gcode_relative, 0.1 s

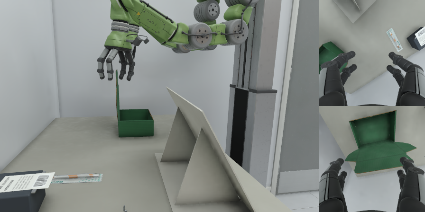R 546 -77 350, 21 0 -98, 19 98 4, 126, tips 19 -74 146, 18 74 146, -18 74 147, -18 -74 146. L 600 313 305, 10 1 -99, 67 74 7, 78, tips 18 47 147, 18 -47 147, -18 -46 147, -18 47 147. Base. Camera 600 1147 364, -18 -96 -20, -98 18 1

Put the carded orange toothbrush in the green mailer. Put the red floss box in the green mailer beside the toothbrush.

T2 G91 G1 X0.0 Y0.0 Z0.0 A0.0 B0.0 C0.0 S77.9
M100 (base) 9.1 20.9 0.4
